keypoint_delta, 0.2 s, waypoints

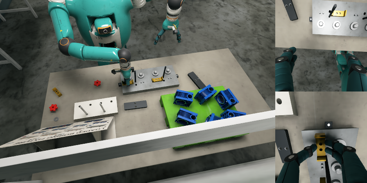R -75 757 510, 0 100 0, -17 0 98, 19, tips 0 -19 145, 12 17 146, -12 17 146. L 176 601 709, 1 100 0, -99 1 -17, 126, tips 0 75 145, 12 -74 147, -12 -74 147. Base. Camera 822, -1 87 50, 100 1 0

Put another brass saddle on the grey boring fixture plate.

R507504501497500515502500486t500515494i500488496m500488496 L500500500 B500500500
